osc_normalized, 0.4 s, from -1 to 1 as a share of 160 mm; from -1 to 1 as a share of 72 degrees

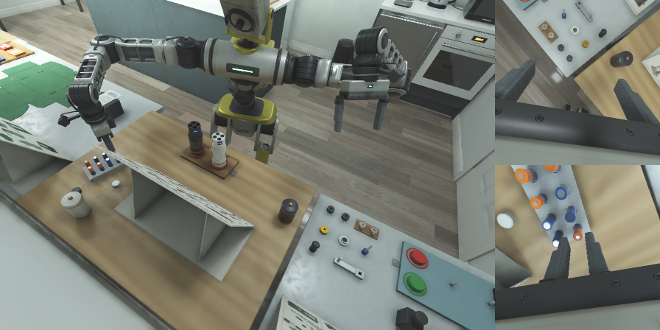R 392 -416 77, 0 0 -100, -68 -74 0, 22. L 337 373 303, 45 16 -88, 34 -94 0, 110. Base. Camera 901 140 704, -65 -7 -75, -19 98 7

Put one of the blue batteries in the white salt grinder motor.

[0.001, -0.002, -0.167, 0.000, 0.000, 0.000, 0.59, 0.000, 0.000, 0.000, 0.000, 0.000, 0.000, -1.00, 0.000, 0.000, 0.000]
